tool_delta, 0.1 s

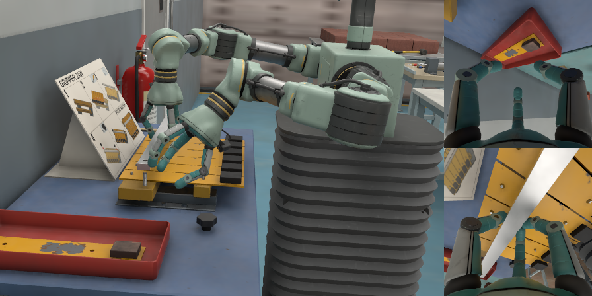R -136 396 1347, -1 100 1, 100 1 -6, 21, tips 0 -30 147, 9 10 142, -7 10 142. L -93 358 977, -61 74 -28, 78 50 -37, 62, tips 0 39 147, 34 -20 146, -34 -20 147. Base. Camera 516, 2 30 95, 100 -5 0

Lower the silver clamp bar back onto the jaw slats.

R500501504501500500485t500536480i500477493m500477493 L500501500500500500501t500500500i500500500m500500500 B500500500
